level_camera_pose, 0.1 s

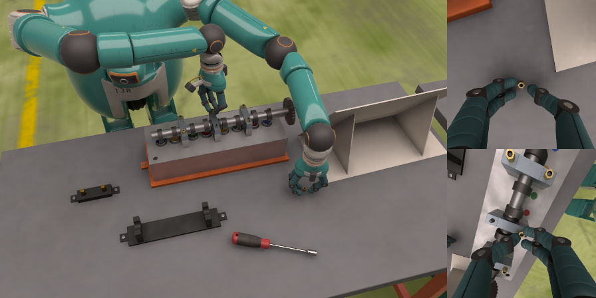R -36 817 804, 0 100 -1, -63 1 78, 1, tips 0 -10 146, 12 10 147, -12 6 146. L 229 974 625, 0 100 0, 100 0 -8, 17, tips 0 18 145, 12 -16 146, -12 -16 146. Base. Camera 991, -1 78 62, 100 1 0
R491704451500600499437501578001t500500500i500500500m500500500 L557744406500600500600500492017t500500500i500500500m500500500 B500500500

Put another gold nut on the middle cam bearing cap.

R491704450500600499483501599000t500505498i500494498m500499499 L557744406500600500600500492018
